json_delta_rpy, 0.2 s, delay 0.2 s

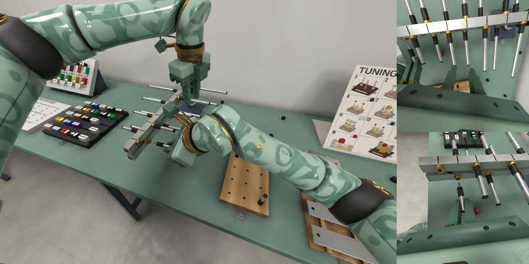R 453 186 111, 21 69 -69, 97 -4 25, 9. L 590 162 204, 12 4 -99, 92 -39 10, 28. Base. Head 17 43. Camera 212 25 432, 70 22 -68, 29 -96 0

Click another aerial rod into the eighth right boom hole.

{"right": {"position": {"x": 0.0, "y": 1.1, "z": 0.4}, "grip": 0.00}}
